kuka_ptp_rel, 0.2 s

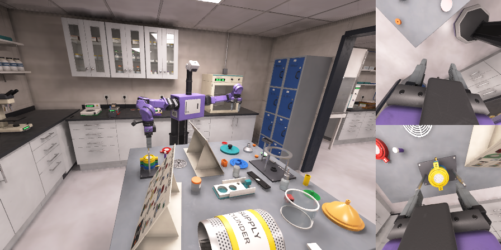R joints 139 76 38 70 -44 -109 -44, 467 -619 204, 0 0 -100, 93 -38 0, 86. L joints 103 77 104 117 -14 -148 34, 400 330 312, 0 0 -100, -94 -34 0, 58. Torso joints 821. Base. Camera 1355 -979 646, -76 57 -32, 59 80 4

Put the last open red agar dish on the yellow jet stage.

R: PTP_REL {A1 4.51, A2 0.40, A3 -0.02, A4 6.62, A5 2.08, A6 -4.74, A7 6.67}
R: GRIP(71.7)
L: PTP_REL {A1 -0.02, A2 0.07, A3 0.02, A4 0.04, A5 -0.02, A6 0.03, A7 -0.06}
